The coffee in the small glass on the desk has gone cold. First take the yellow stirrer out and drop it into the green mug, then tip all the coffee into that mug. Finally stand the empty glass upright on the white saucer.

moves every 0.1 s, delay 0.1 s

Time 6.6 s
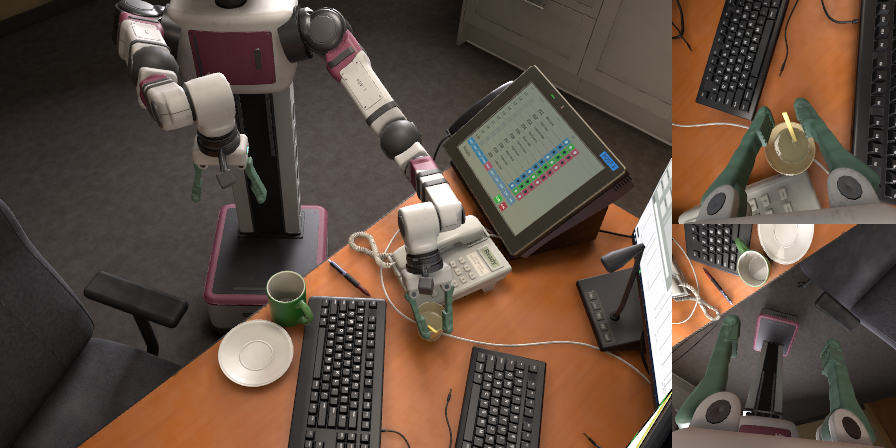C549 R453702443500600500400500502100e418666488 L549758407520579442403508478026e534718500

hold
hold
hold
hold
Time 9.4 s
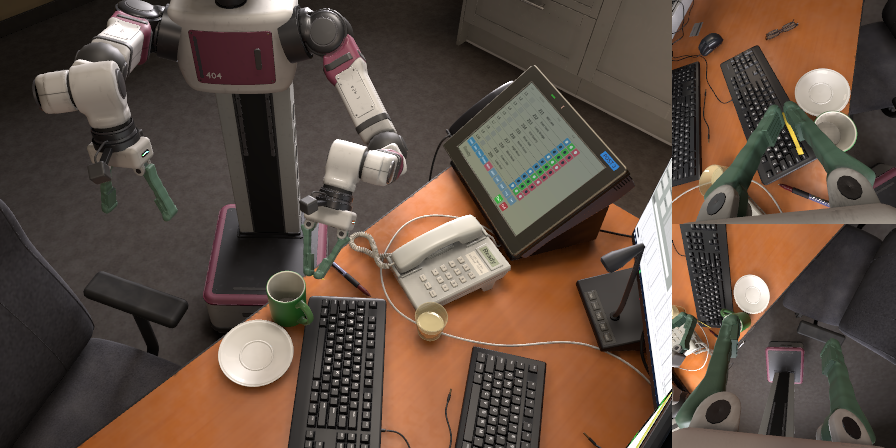C549 R420689421508597476405515528100e396662485 L487729420471565430408500539003e527728501

L468502510497509502500
L479503507499505501500
R501499500 L490502503500503501500
hold
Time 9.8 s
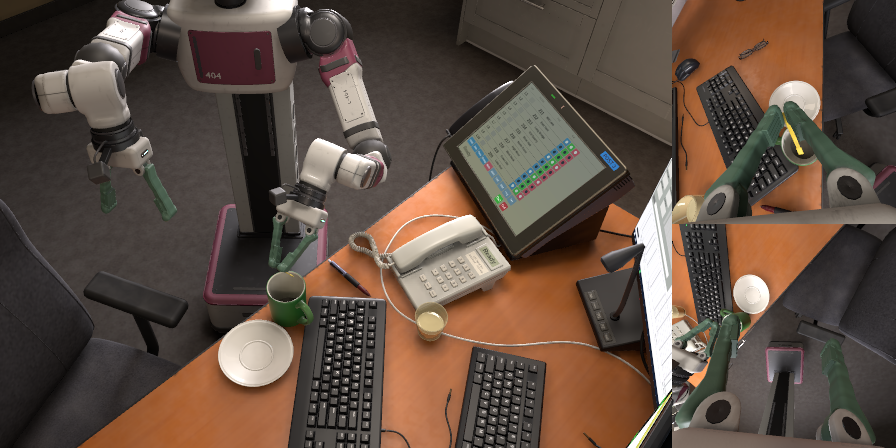C549 R420689421508597476405515528100e396662485 L473730424460562432414501551003e519734502

L501500500500500500500
hold
hold
L500506501
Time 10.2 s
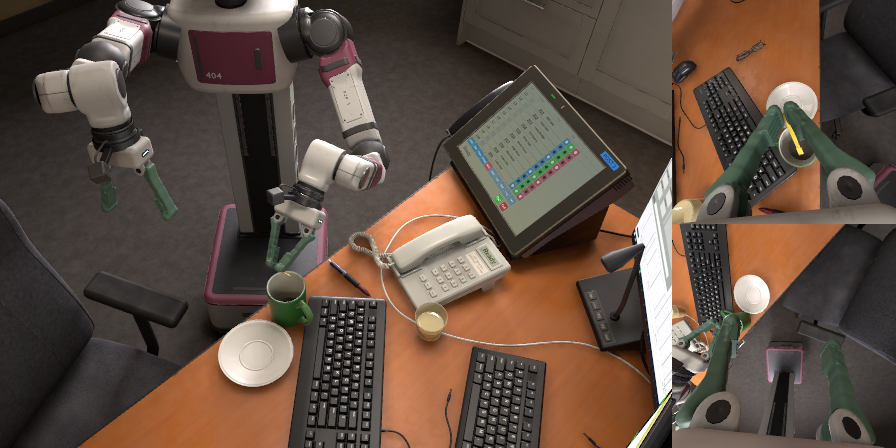C549 R421688421508597476405515528100e396661485 L472731425459561432414500552003e519734502

L501514502
L501521502
L501526502
L501528503
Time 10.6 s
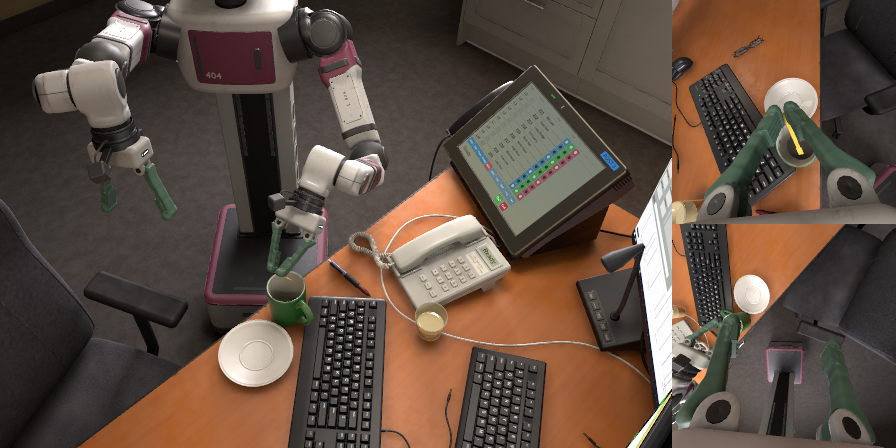C549 R420688421508597476405515528100e396661485 L472736425459561432414500552003e518737505

L501527503
L501522503
L501515502500500500514
L501507501
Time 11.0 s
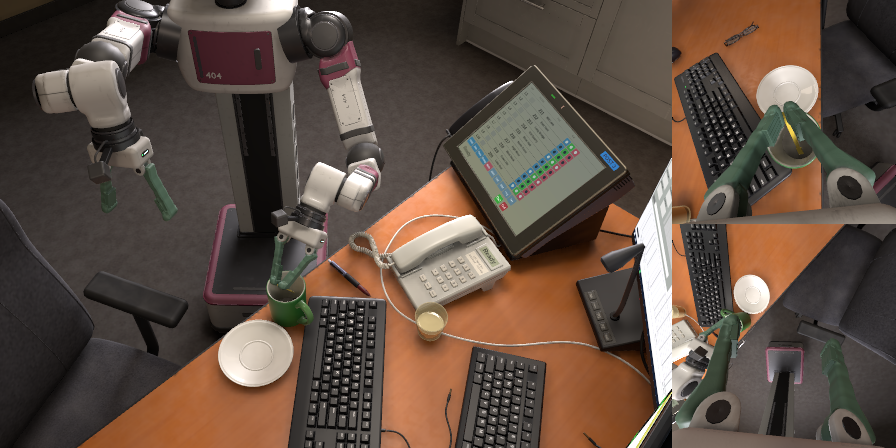C549 R420688421508597476405515528100e396661485 L473748426459561432414500552003e517743511

L500502501
hold
hold
hold
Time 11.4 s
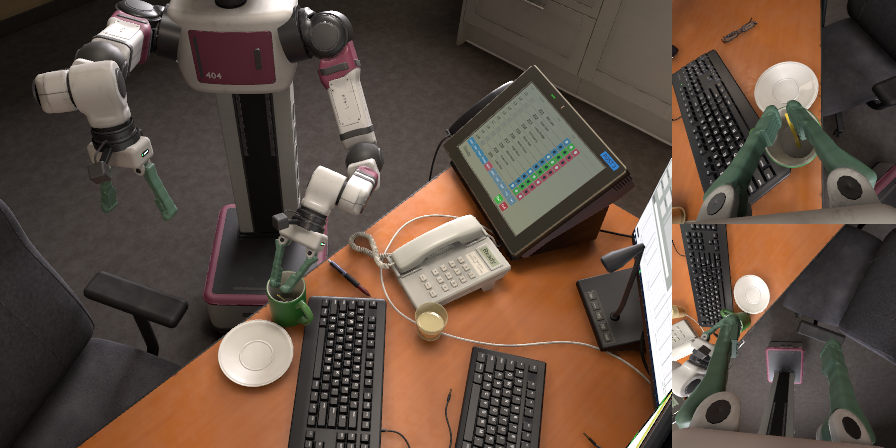C549 R420688421508597476405515528100e396661485 L473750427459561432414500551013e517744512

hold
L500500500
hold
hold
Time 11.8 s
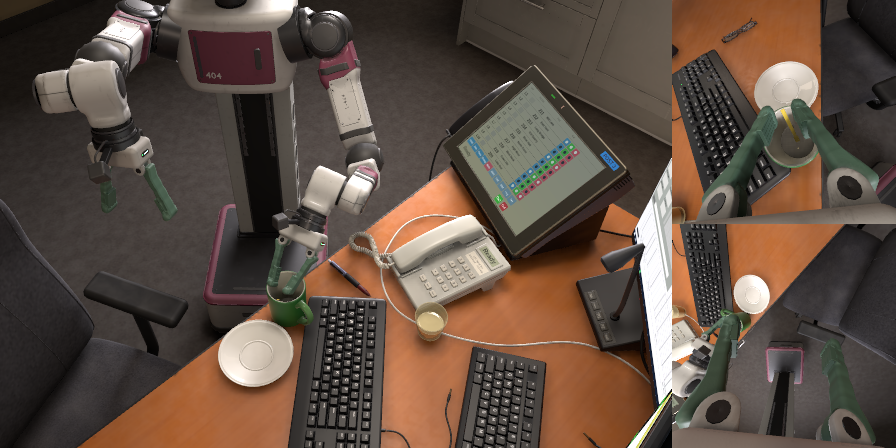C549 R420688421508597476405515528100e396661485 L473750427459561432414500551020e517744512

L506494500501499499505
L514487499502497499518
L527485498505494498500
L540486497507492496532
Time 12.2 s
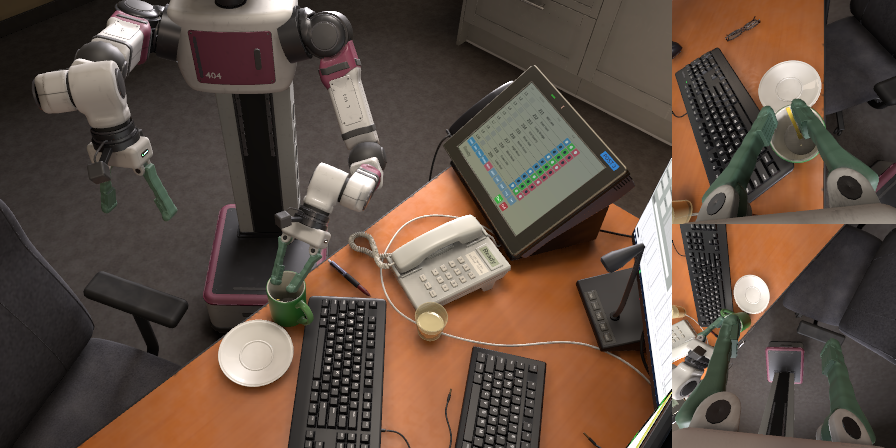C549 R420688421508597476405515528100e396661485 L476747426461563432413500550020e519742511

L549492496509490495500
L552498496510488495535
L553502496510488494500
L553504496510488494529
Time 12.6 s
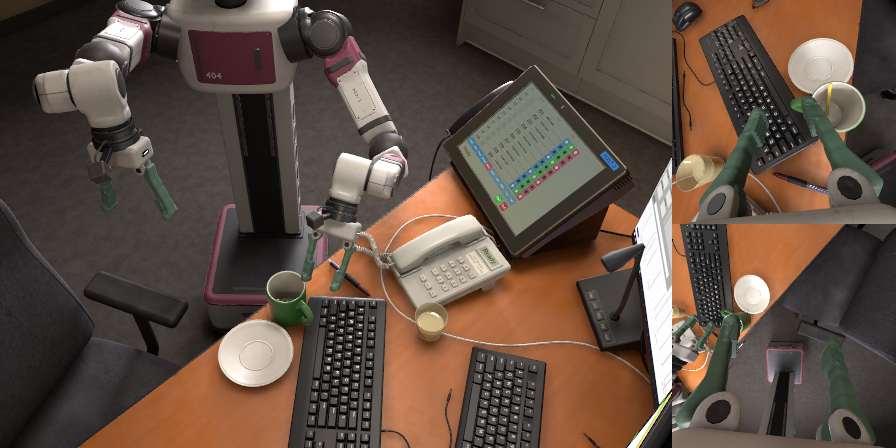C549 R421688421508597476405515528100e396661485 L496743425476573437407500536048e531732508

L553504496509488494500
L553504497509488494519
L553505497509489494500
L552506497509490495504
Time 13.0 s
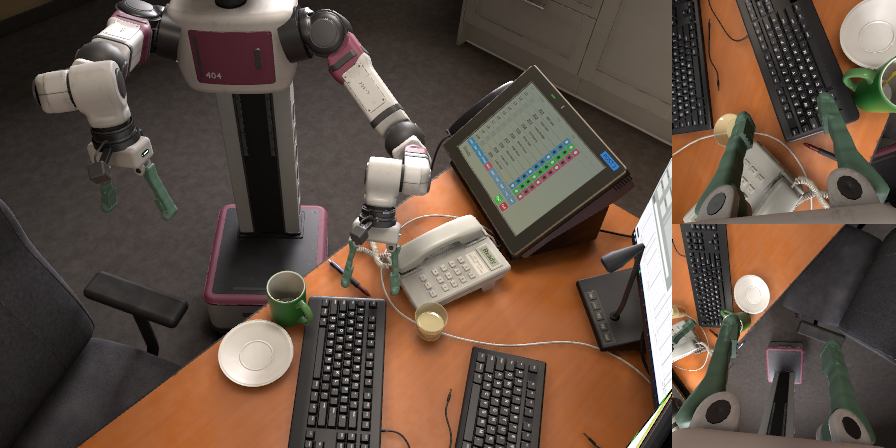C549 R420688421508597476405515528100e396661485 L520745424493584446402504519084e538723506

L550507497508490495500
L545507497506491495500
L533506498504494497500
L521504499503496498500
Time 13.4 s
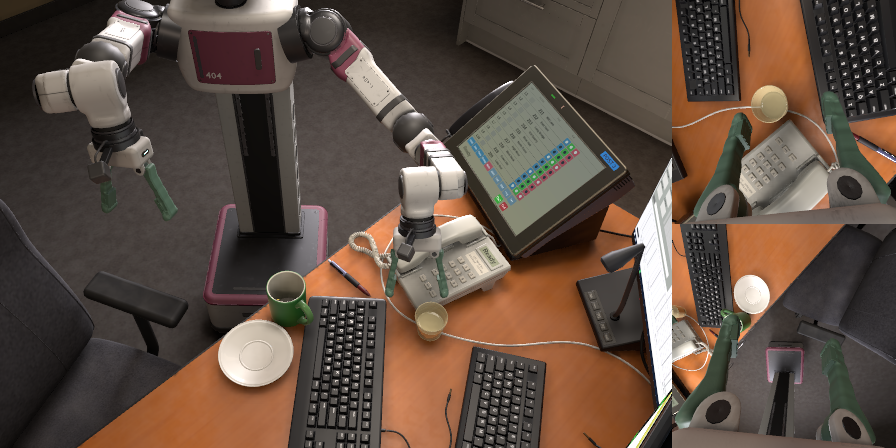C549 R421688421508597476405515528100e396661485 L542748423506590456401509506088e541716504

L510502500
L503500500
L500500500
hold
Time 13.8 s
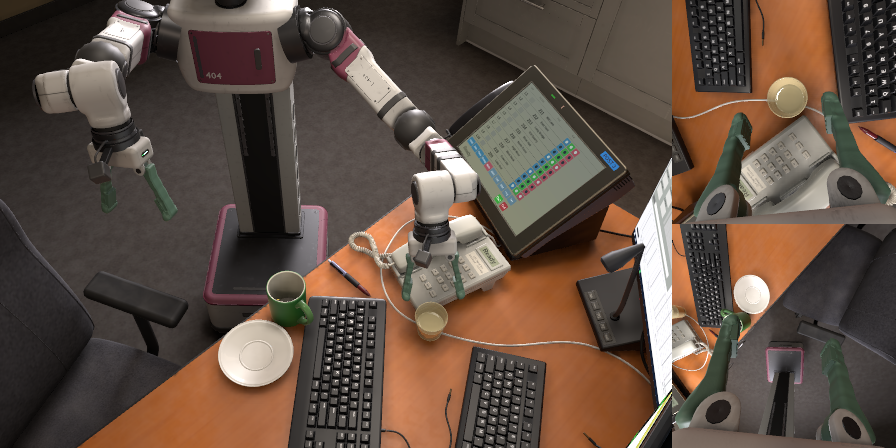C549 R420688421508597476405515528100e396661485 L548749422508591459401510502088e542713503

hold
hold
L500507498
L500516496500500500496
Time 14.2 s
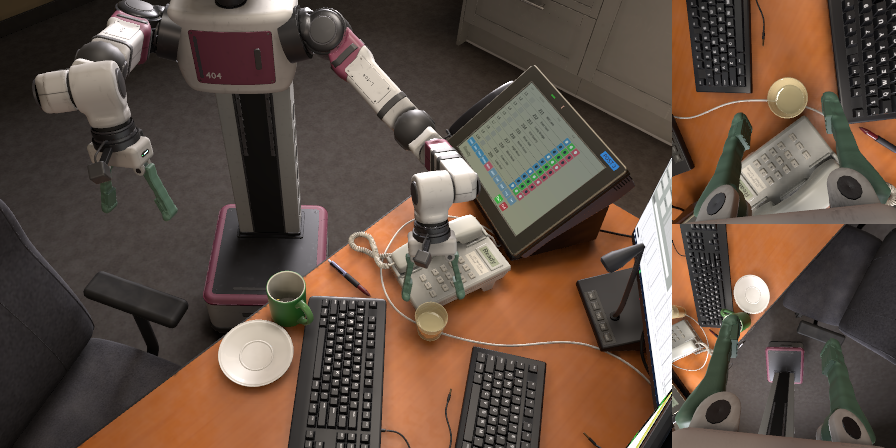C549 R420688421508597476405515528100e396661485 L548749422509591459401511502088e542713503

L501524493499500500500
L501529492499500500494
L502527492
L501523493
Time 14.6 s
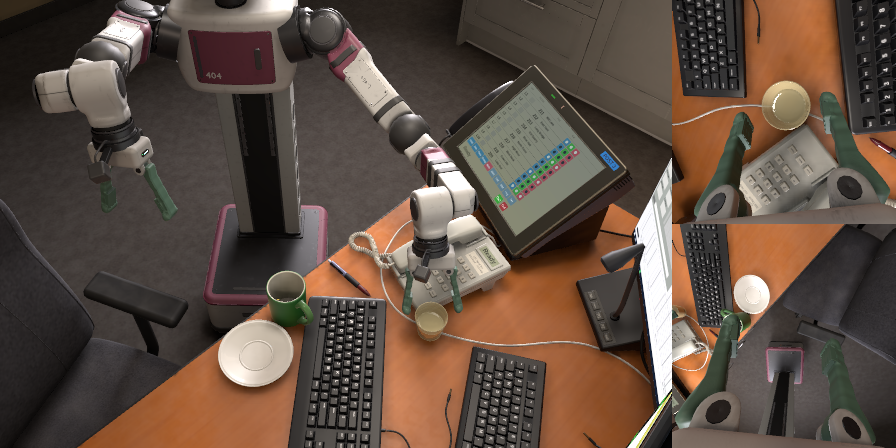C549 R420688421508597476405515528100e396661485 L548759420508591459401510502082e539716502

L501517494
L500512495
L501506497
L501502499499500500497
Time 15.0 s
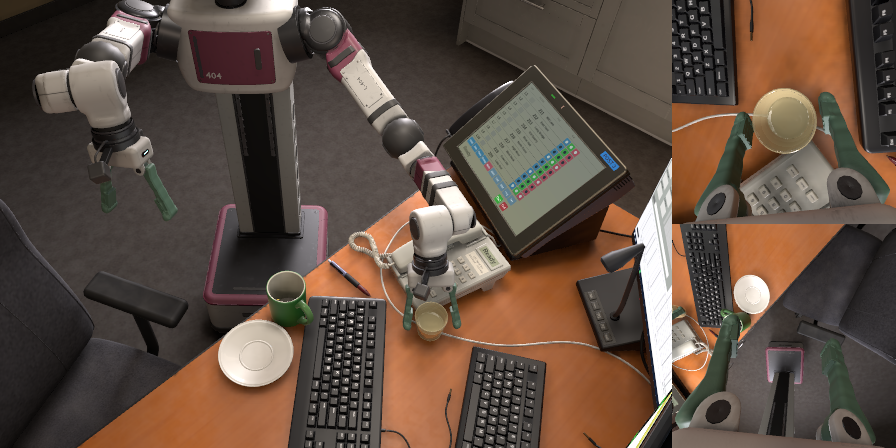C549 R420688421508597476405515528100e396661485 L548768417509591458401510502082e535716499

hold
L500499500500500500468
hold
hold
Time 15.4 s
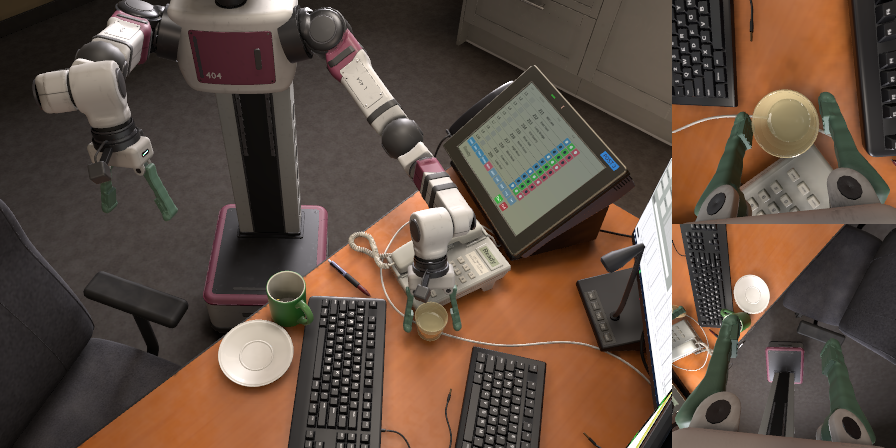C549 R421688421508597476405515528100e396661485 L549768416508590458401510502082e535716499

hold
hold
L500500501
hold
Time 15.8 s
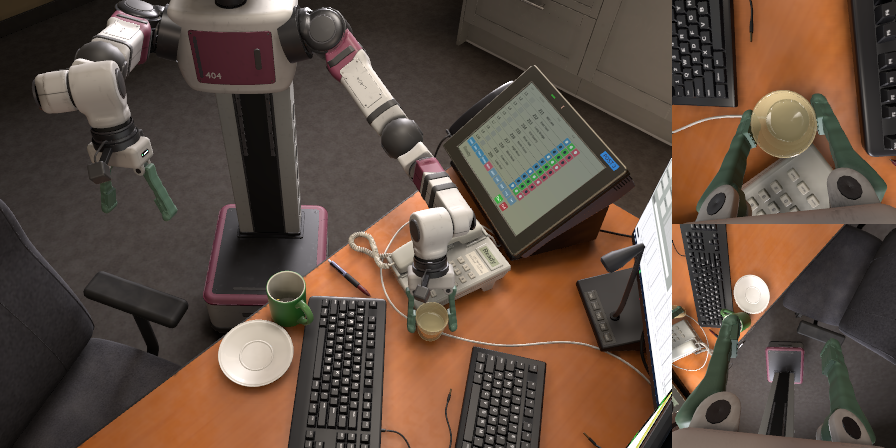C549 R420688421508597476405515528100e396661485 L549768416508590458401510502065e535716499

hold
hold
hold
hold
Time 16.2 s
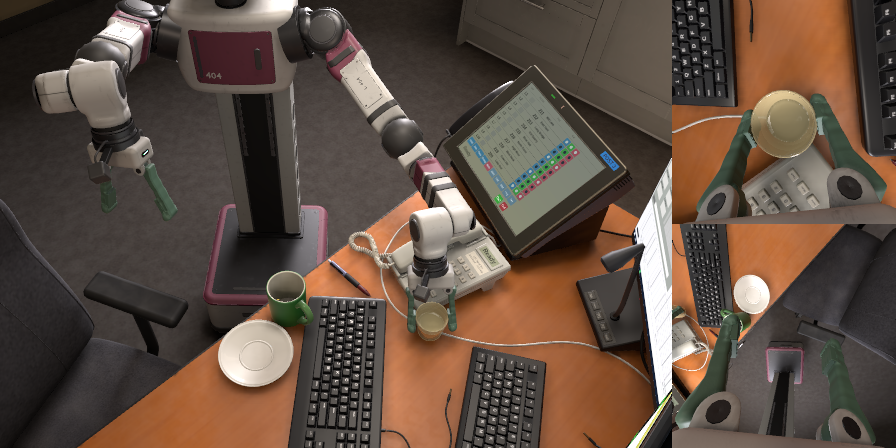C549 R420688421508597476405515528100e396661485 L549768416509590458401511502064e535716499

L499493501
L497485501
L494474502500500502500
L489466503501501503500
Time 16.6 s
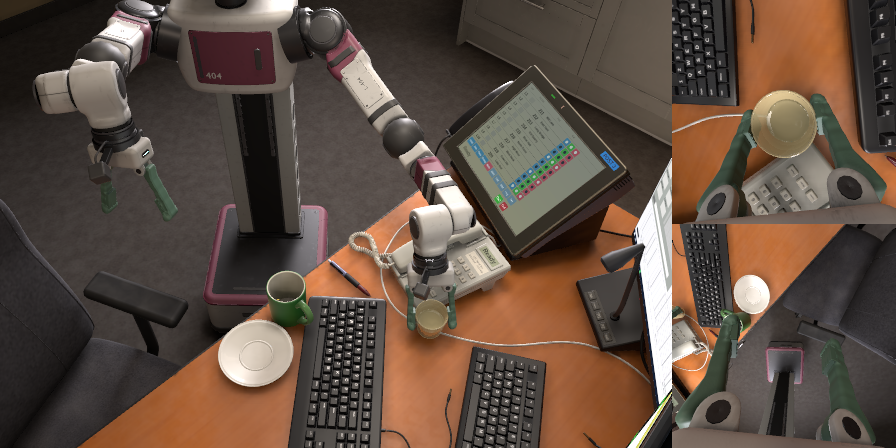C549 R421688421508597476405515528100e396661485 L548765417508590458401510502064e536716499

L481463505501501504500
L473464507502501504500
L464469509502502505500
L457475510502502506500
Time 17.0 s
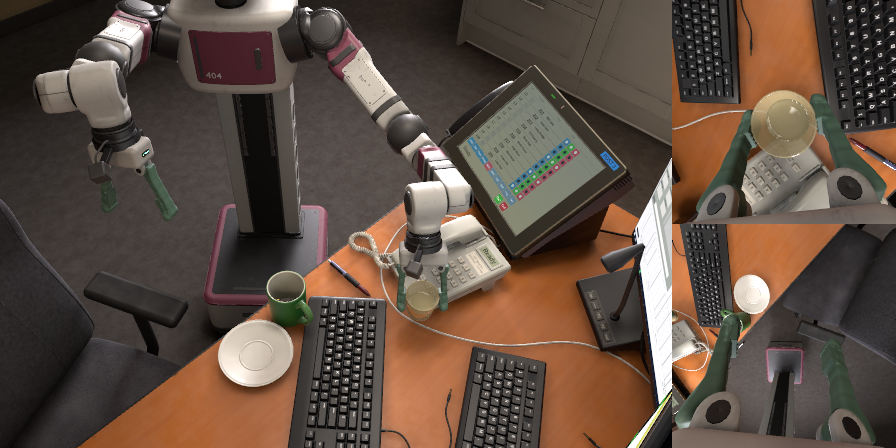C549 R421688421508597476405515528100e396661485 L540750419503591459400505503064e538713500

L453482512502501507500
L450485512502502507500
L449487513502502507500
L449488513502502507500
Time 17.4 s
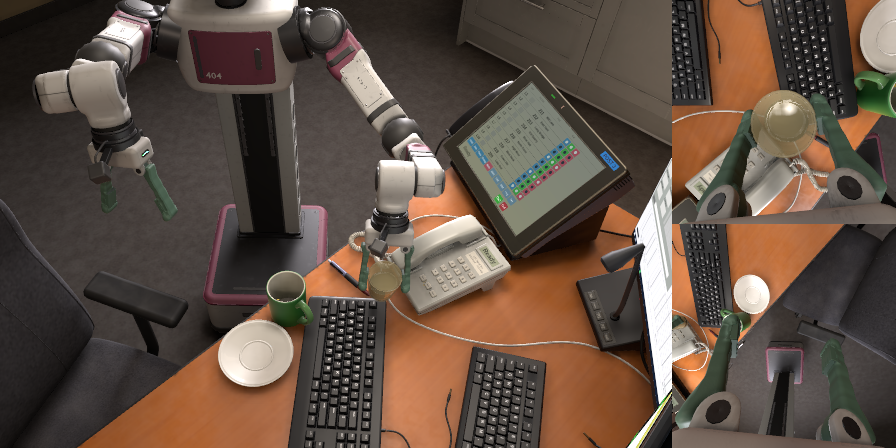C549 R420688421508597476405515528100e396661485 L521742424494592462400496506064e534716498

L449490513502502507500
L449492512502502507500
L450496512503502507500
L450499513503502507500
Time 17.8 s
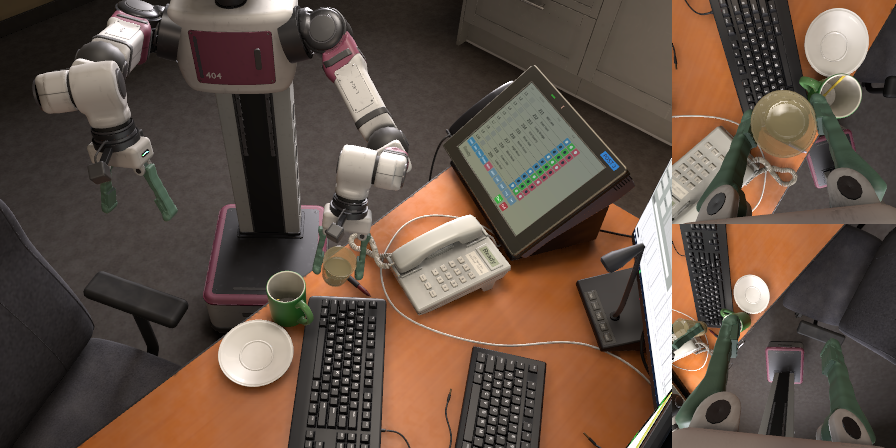C549 R420688421508597476405515528100e396661485 L499738429484592464401486508064e526719495

L451501513502502506500
L453504512502502506500
L459506511502501506500
L466506509501501505500
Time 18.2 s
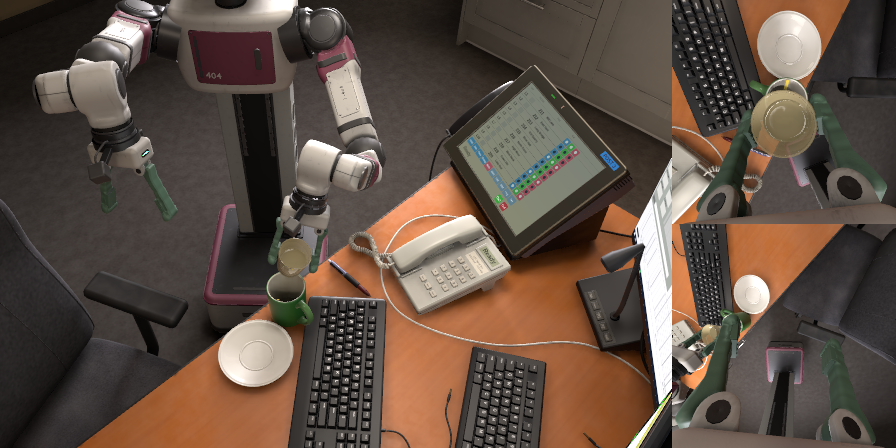C549 R420688421508597476405515528100e396661485 L477739434475591468403477510064e514725493

L475505507501501504500
R500500501 L484504505501501503500
L492502503
L498500501
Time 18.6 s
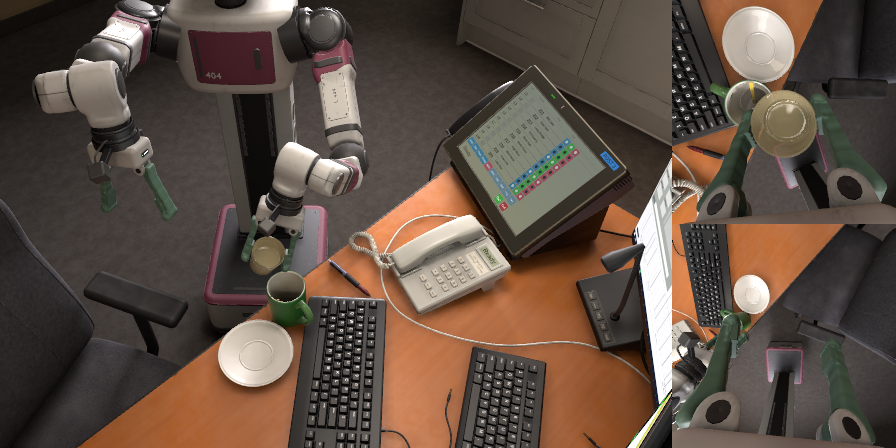C549 R420688421508597476405515528100e396662485 L465741437469590470405471511064e507728494

hold
hold
L499501500503499504500
L498503500506497508500
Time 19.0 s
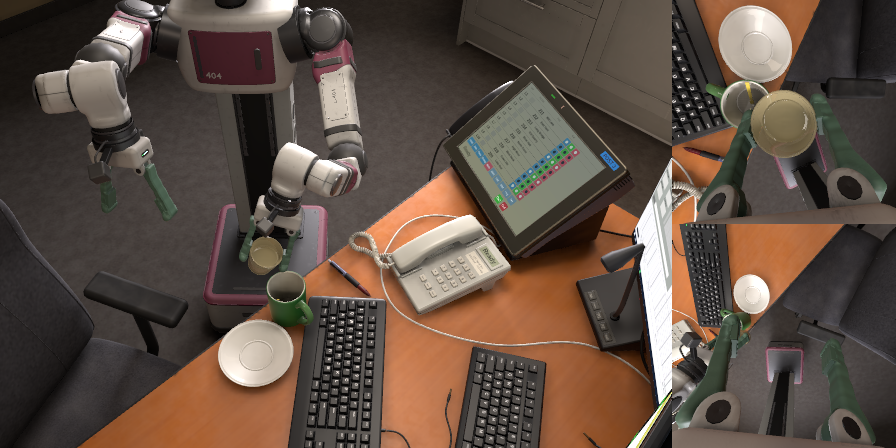C549 R420688421508597476405515528100e396662485 L465742437469590470405471511064e506729494

L497505501508496511500
L497506501509495512500
L498505500508495512500
L498503500507496512500
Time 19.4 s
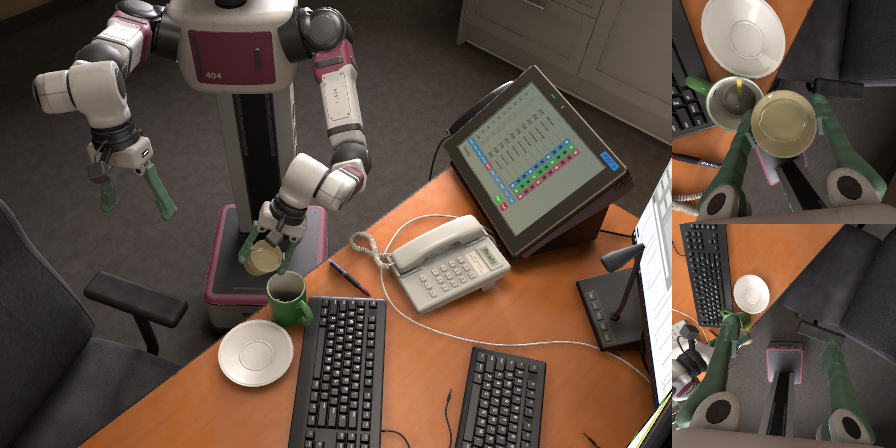C549 R420688421508597476405515528100e396662484 L463744437457587478410456501064e509728494

L498501500507497511500
L499500499507496510500
L499499499506496510500
L500498499506497511500
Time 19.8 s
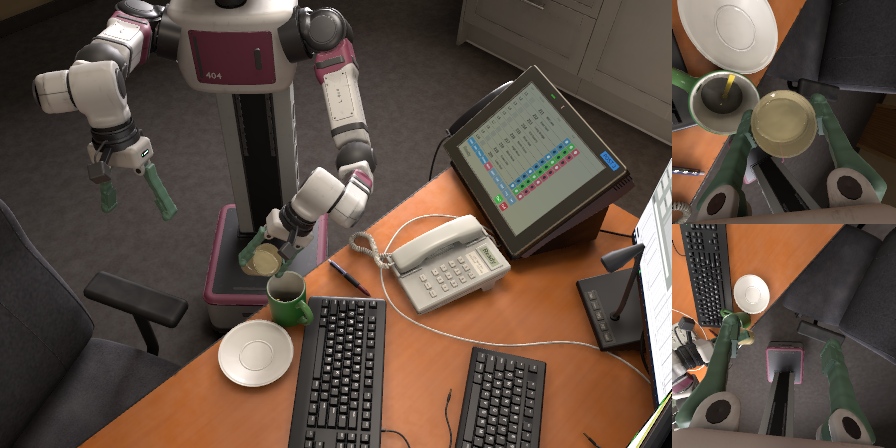C549 R420688421508597476405515528100e396662484 L463745437443581484420441490064e511728495

L500497499506497511500
L500497499506496510500
L500497499506496510500
L500497498505496511500
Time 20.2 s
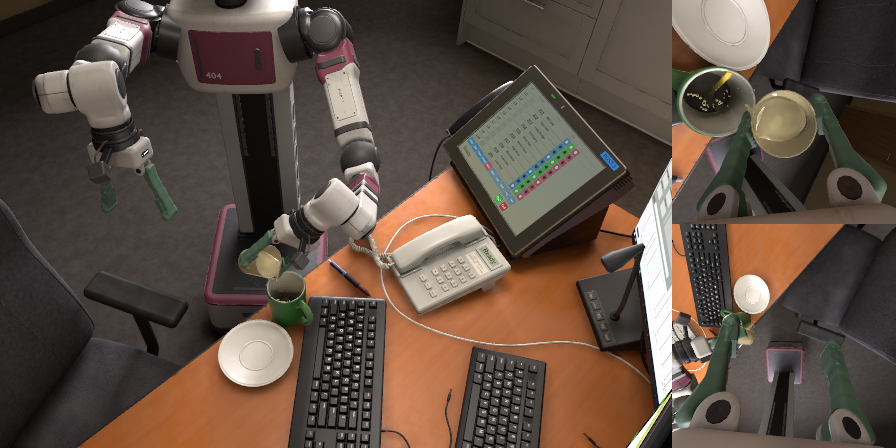C549 R420688421508597476405515528100e396662484 L463744436431572488431431480064e514728496

L500497498505497511500
L501497499505497511500
L501497499505496511500
L501497498505496511500
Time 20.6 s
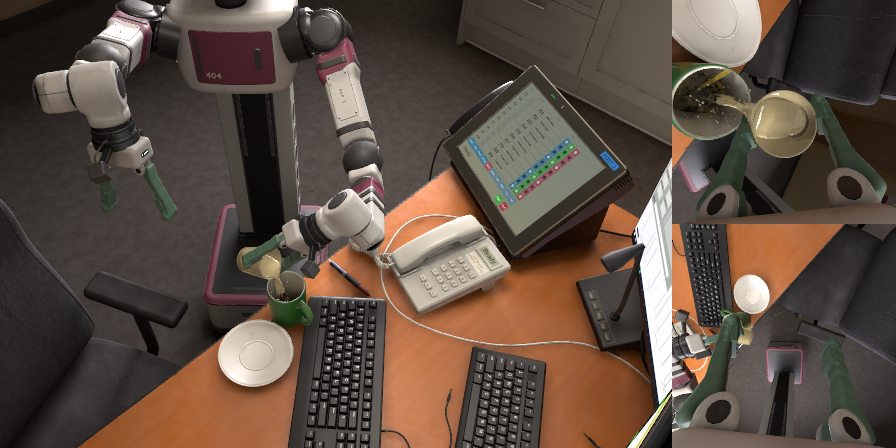C549 R420688421508597476405515528100e396662484 L463743435421560489445422471064e515729497

L501497498505497511500
L501498498505496511500
L501498498505496511500
L502498498504497512500
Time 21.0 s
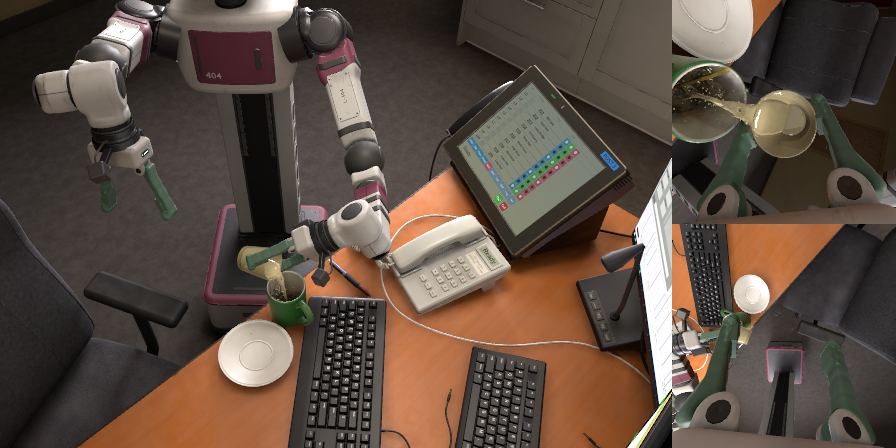C549 R420688421508597476405515528100e396662484 L463742434412547488461416462064e516730498

L502499499504497512500
L502499499504496511500
L502498498504496511500
L502499498504496512500
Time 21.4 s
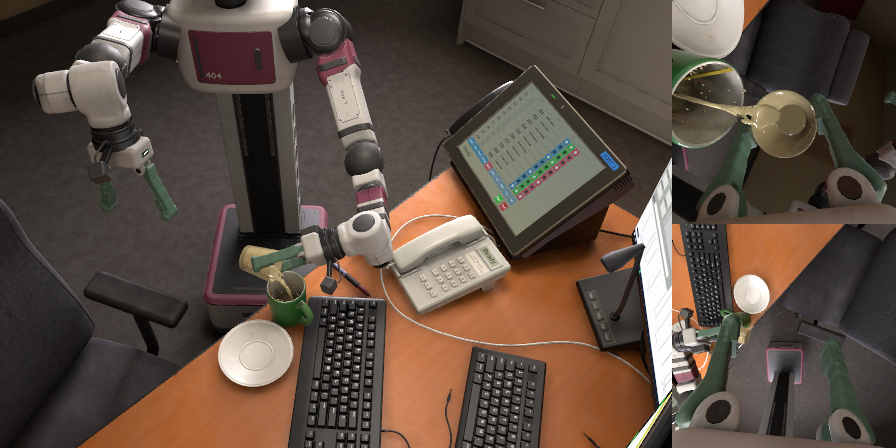C549 R420688421508597476405515528100e396662484 L464741433406531486478414455064e516732500

L502499498504496512500
L503499498504496513500
L503498498503496514500
L504498498503496515500
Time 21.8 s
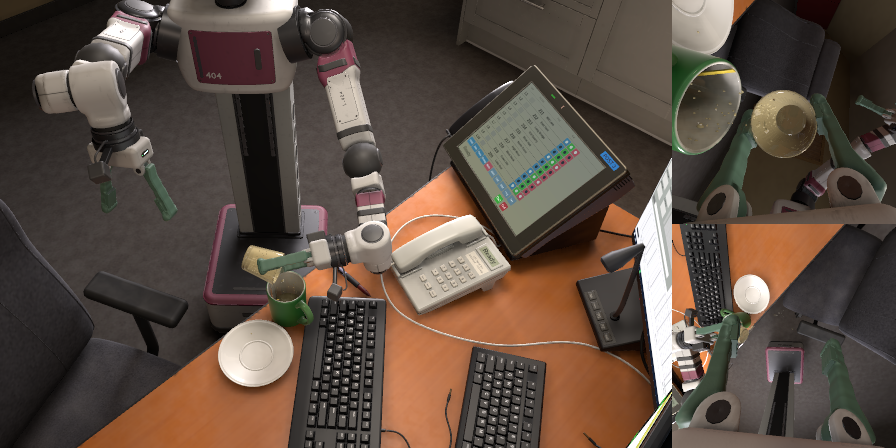C549 R420688421508597476405515528100e396662484 L465741432403514482498414449064e515735501

L504497498503496513500
L503497499503497510500
L501498500502498506500
hold
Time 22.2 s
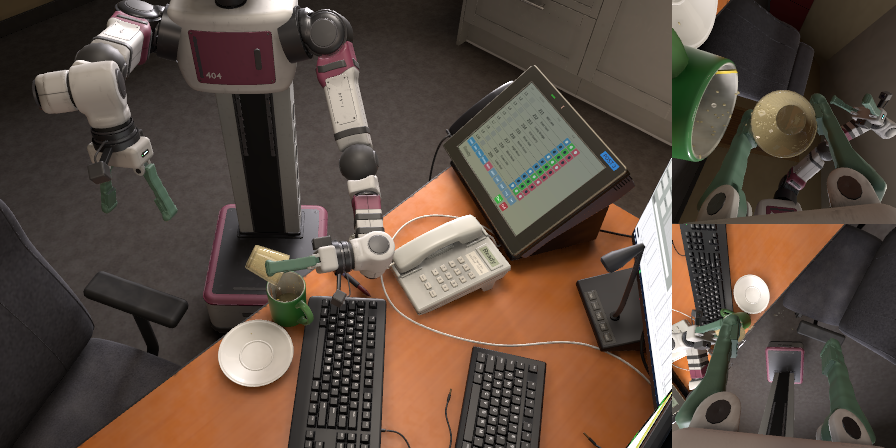C549 R420688421508597476405515528100e396662484 L467740431403496476517418445064e513737503

hold
hold
hold
hold
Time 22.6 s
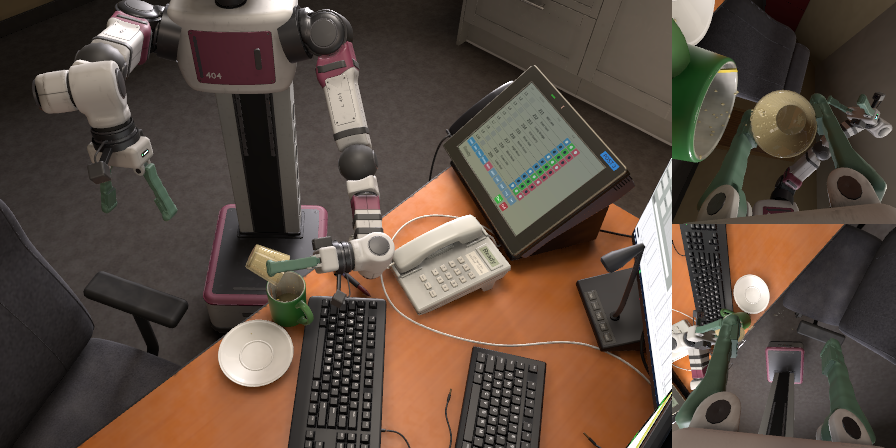C549 R420688421508597476405515528100e396662484 L467740431403494476519419445064e513738503

hold
hold
hold
hold
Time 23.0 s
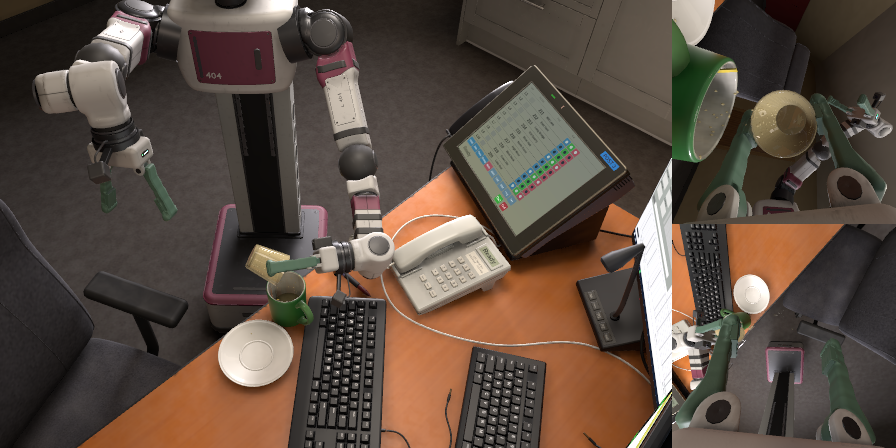C549 R420688421508597476405515528100e396662484 L467740431403494476519419445064e513738503

L499499501499501496500
L497499501497503492500
L496498501496504488500
L496498501495505485500
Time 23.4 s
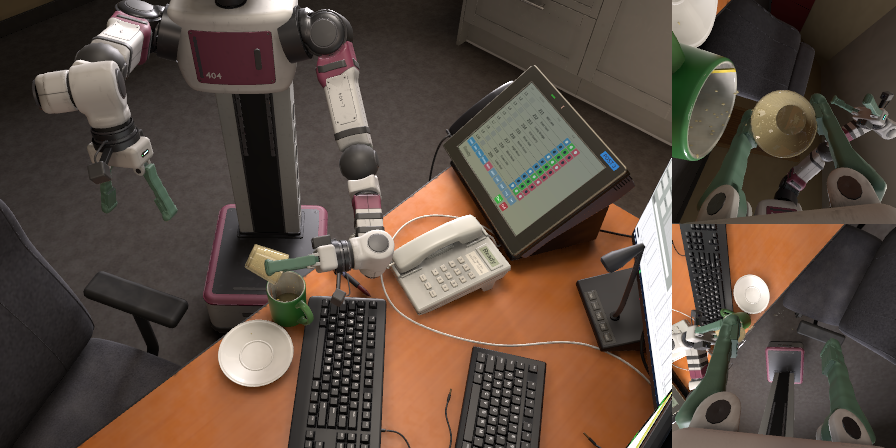C549 R420688421508597476405515528100e396662484 L467740431403499478513417446064e513737503

L496498500494505484500
L497499499494505484500
L497500497493505484500
L497500496492504484500
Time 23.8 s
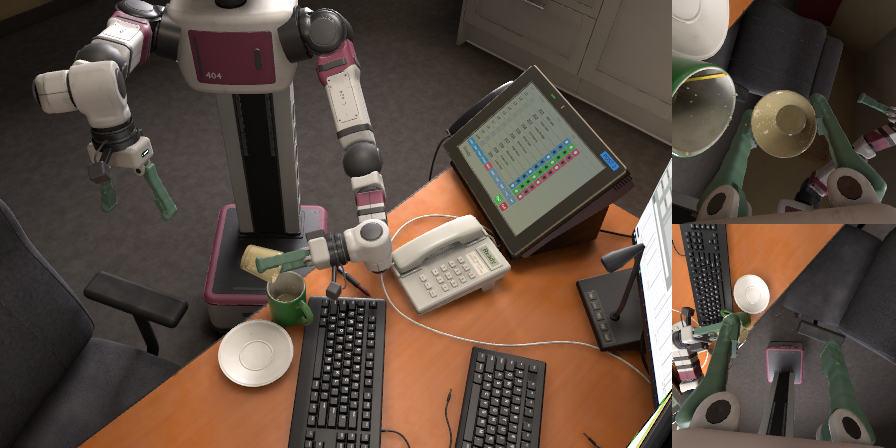C549 R420688421508597476405515528100e396662484 L465739431404521484488412453064e515732499

L497500494492504485500
L497501492491505486500
L498501491491505486500
L498501490491505485500
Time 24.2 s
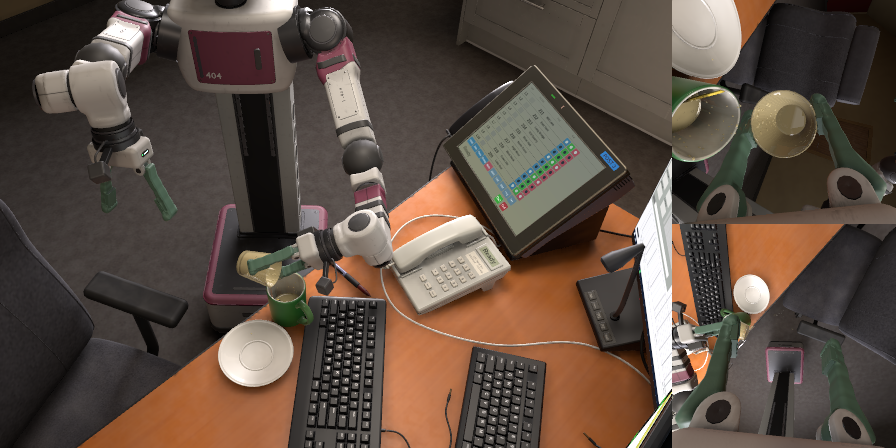C549 R420688421508597476405515528100e396662484 L463740428410541487465413466064e514726494

L498502490490505485500
L497502490490505486500
L498501490490505486500
L498500489490505486500
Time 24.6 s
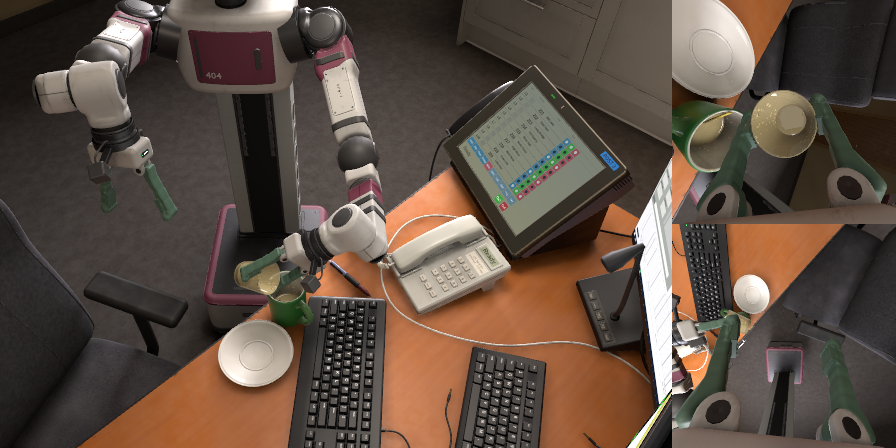C549 R420688421508597476405515528100e396662484 L462741424420559486444419482064e511720490

L498501489490504486500
L498501489490504486500
L498501490490505486500
L498501490490505486500
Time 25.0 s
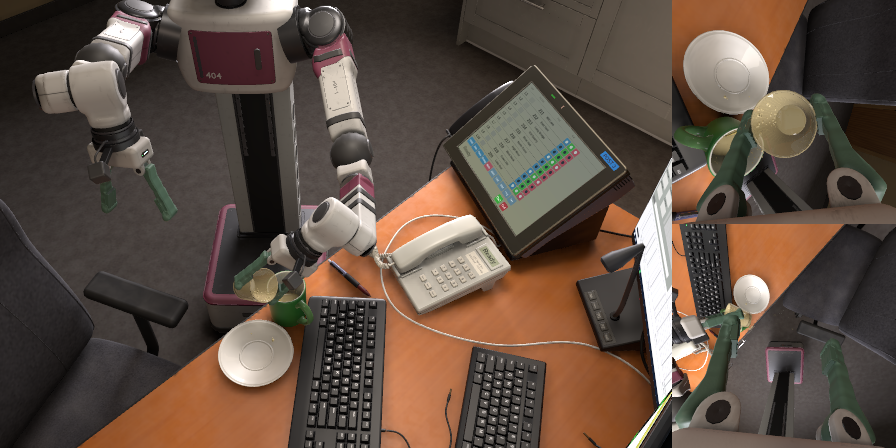C549 R420688421508597476405515528100e396662484 L462741419434573482426432498064e508715486

L498502489490505486500
L498503489490505486500
L498505489490505486500
L498505489490505486500
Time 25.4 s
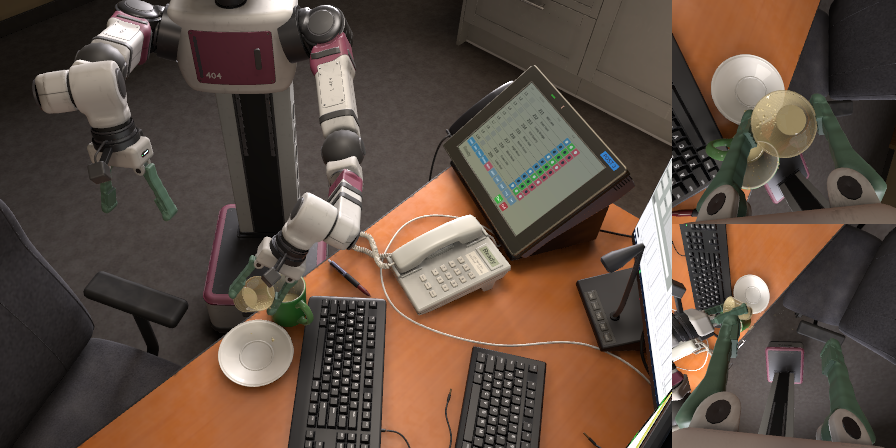C549 R420688421508597476405515528100e396662485 L461743414449582475414451514064e503711484

L498507489490505486500
L498509489490505486500
L498513489490504486500
L498517489490504486500
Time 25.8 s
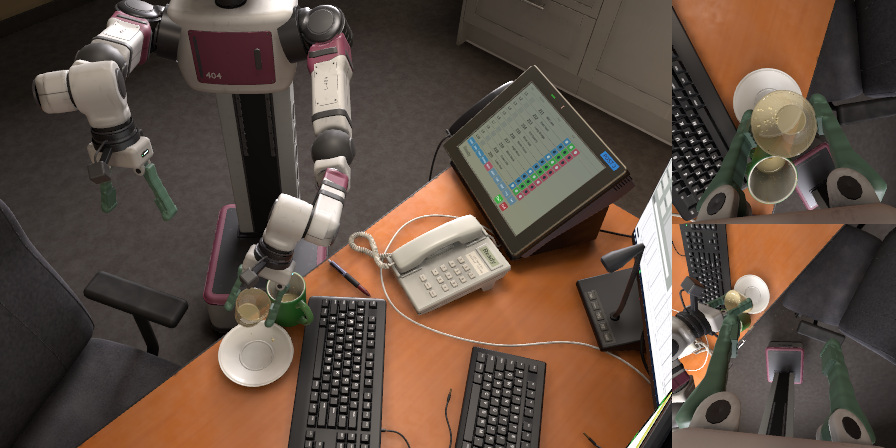C549 R420688421508597476405515528100e396662485 L460746409465587465407474527064e498710484

L499525490491504488500
L499531491493504491500
L499528494495502494500
L499519497497501496500
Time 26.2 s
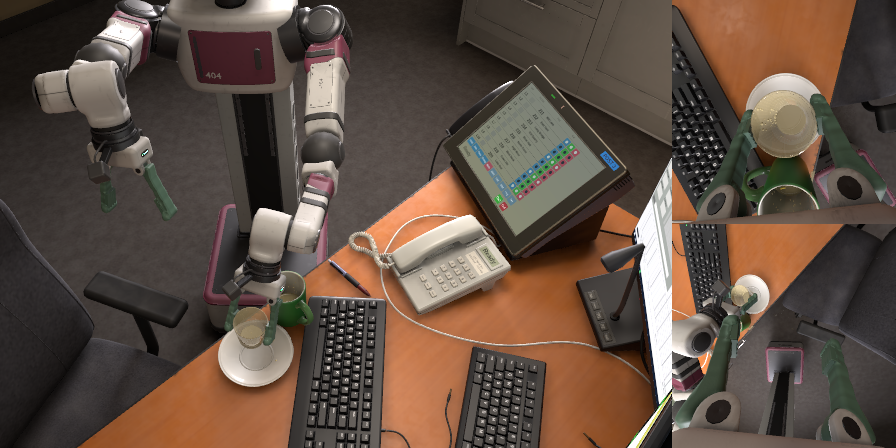C549 R420688421508597476405515528100e396662484 L459757404479587456406495535064e493713485

L500510499
hold
L500499500500500500500
hold
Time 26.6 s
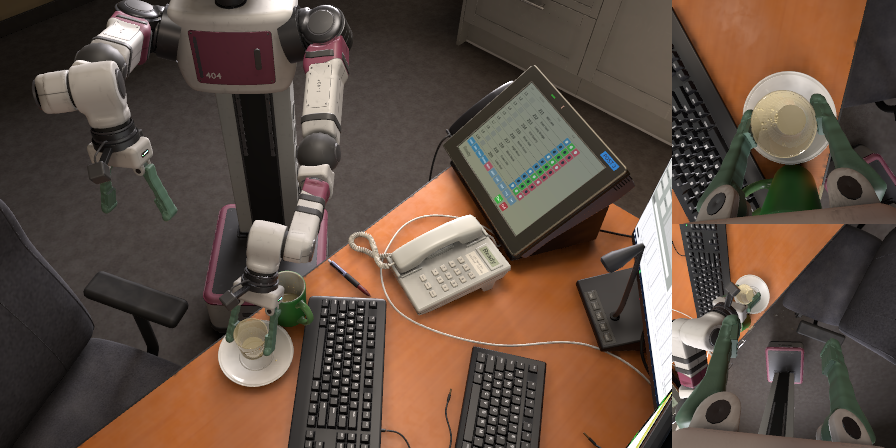C549 R420688421508597476405515528100e396662484 L459763403482587454407500536064e492714485

hold
hold
L501502500
L502504500
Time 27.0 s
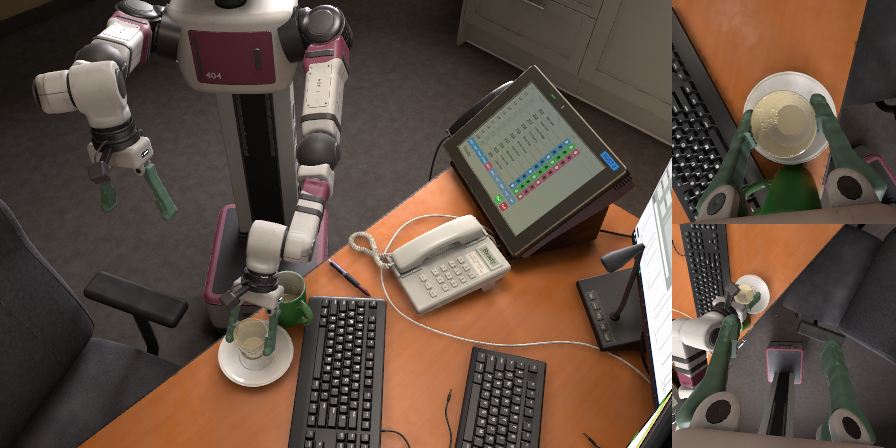C549 R420688421508597476405515528100e396662484 L459763403482587454407500536064e492713485

L502504499
L502504499
L501504500
L500505500
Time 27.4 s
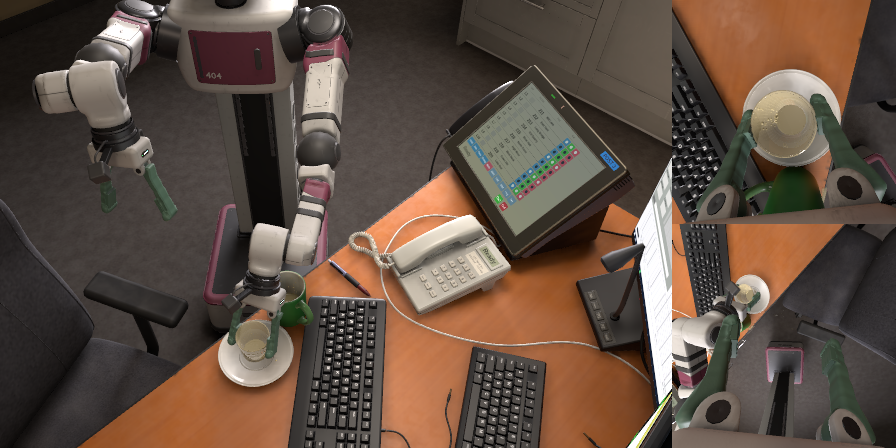C549 R420688421508597476405515528100e396662484 L460765403482587454407500536064e492713485

L500505500
L500504500
L500505501
L500500500
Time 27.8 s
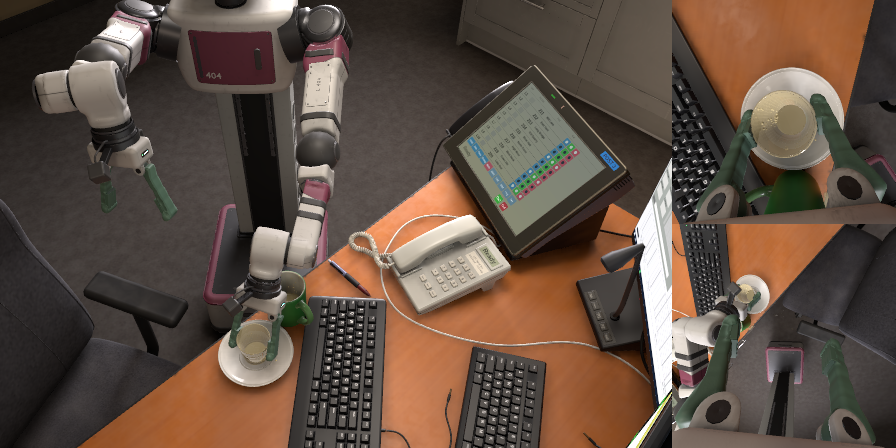C549 R420688421508597476405515528100e396662484 L460767402482587453407500536064e491712484

hold
L500500500
hold
hold
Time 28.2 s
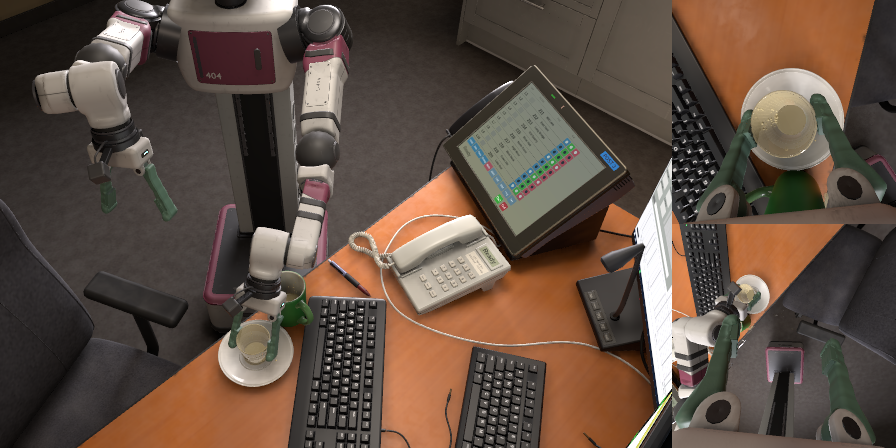C549 R420689421508597477405515528100e396662484 L460767402482587453407500536064e491712484

hold
L500500500500500500519
L500500500
hold
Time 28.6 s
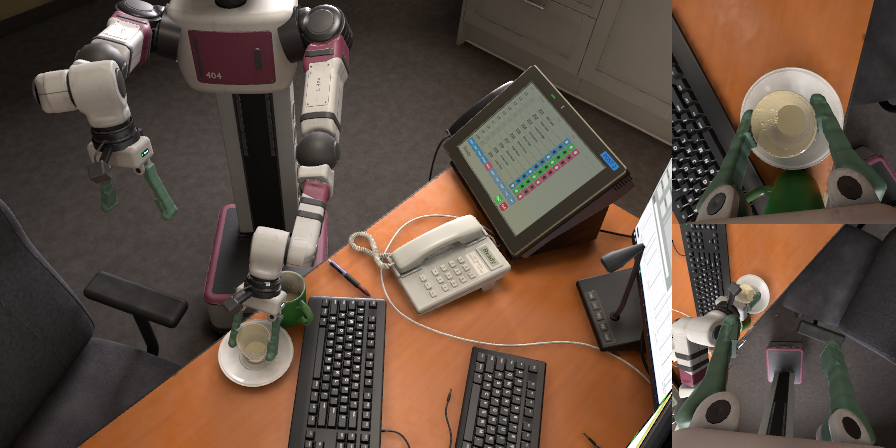C549 R420688421508597476405515528100e396662484 L460767403482587453407500536064e491713485

hold
hold
hold
hold
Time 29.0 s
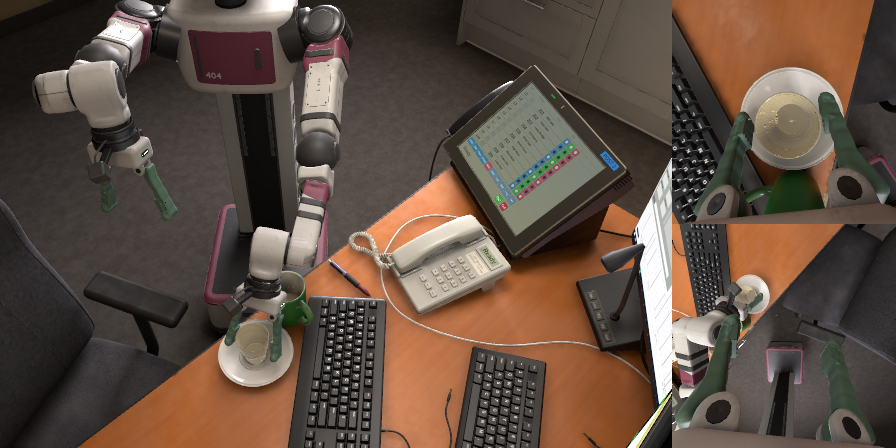C549 R420688421508597476405515528100e396662485 L460767403482587453407500536083e491713485

L501496502
L502490506
L504482511
L506473515
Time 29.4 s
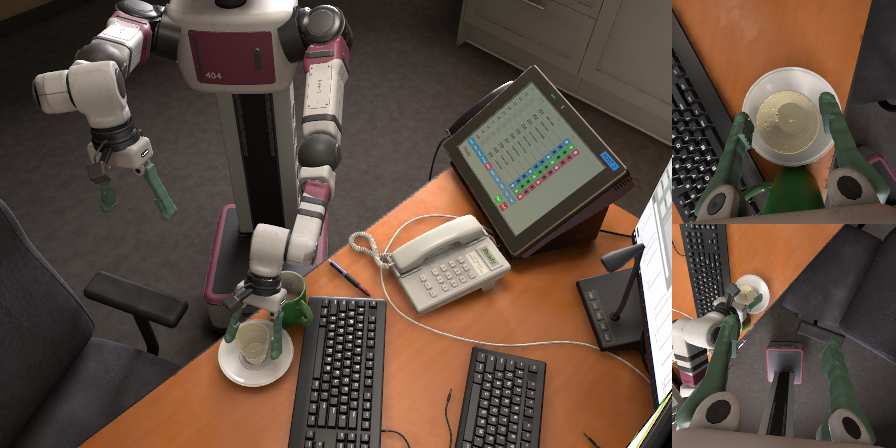C549 R420689421508597476405515528100e396662484 L460765404482587453407500536083e493716486

L508467519
L509464521
L508464521
L507466520
